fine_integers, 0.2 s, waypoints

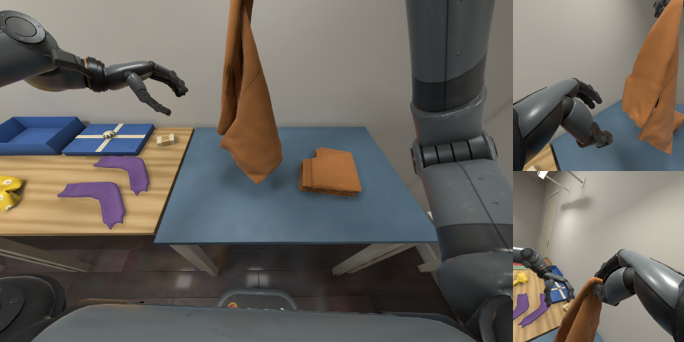R 529 29 1284, 7 64 -77, 66 55 52, 0, tips 17 44 121, 24 56 125, 6 54 124, -13 49 121. L 549 234 1079, 0 -66 -75, -90 33 -29, 60, tips 17 -9 123, 27 -85 125, 6 -85 124, -16 -85 121. Base. Head 2 50. Camera 128 3 1300, 64 2 -77, 3 -100 0
52881,2873,128430,-10148,-26089,-9771,0,1713,4416,12072,2433,5635,12470,560,5391,12405,-1274,4897,12109,54932,23360,107934,13906,-22369,8450,5983,1686,-859,12317,2702,-8482,12468,560,-8501,12446,-1598,-8481,12087,0,0,0,343,8720

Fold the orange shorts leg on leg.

52292,2880,128417,-9060,-26707,-9926,0,2110,6863,10750,2242,3725,11550,560,4403,11910,-1282,4888,12110,54922,23129,107735,14121,-21246,8815,6011,1697,-901,12315,2670,-8445,12460,560,-8463,12448,-1573,-8449,12089,2,0,-1,340,8719
